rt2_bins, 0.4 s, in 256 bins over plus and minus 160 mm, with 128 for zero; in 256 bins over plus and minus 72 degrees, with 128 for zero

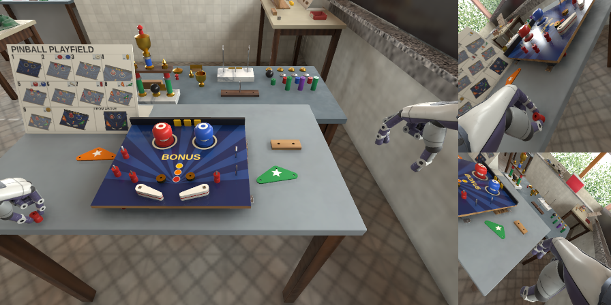R 382 -436 1007, 0 0 -100, 99 10 0, 67, tips 15 5 125, 24 88 126, 6 88 125, -10 40 66, -21 39 60. L 528 391 826, 0 0 -100, -73 68 0, 4, tips 15 -32 124, 16 -57 126, 6 -44 65, -10 -41 58, -22 -41 53. Base. Head -13 44. Camera 130 -18 1329, 70 -16 -70, -22 -98 0

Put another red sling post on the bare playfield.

0 128 128 128 128 128 128 75 128 128 128 128 128 128 128 128 128 128 128 128 128 128 128 128 122 168 128 128 128 255 128 128 128 128 128 128 128 127 128 128 128 128 128 127 127 128 128 128 128 128
